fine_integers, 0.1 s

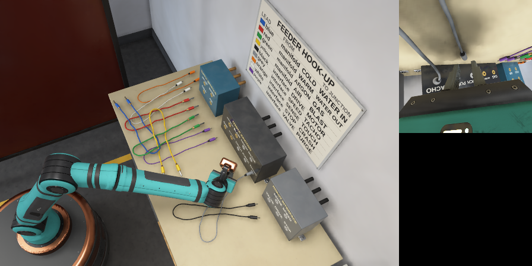R 874 -446 40, 69 33 -64, -43 90 0, 26. Camera 374 -826 1352, 34 40 -85, 79 -62 3
87426,-44577,4000,-4976,22257,2375,2642

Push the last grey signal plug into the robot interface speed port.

87692,-44366,1707,-4918,22248,2339,2642
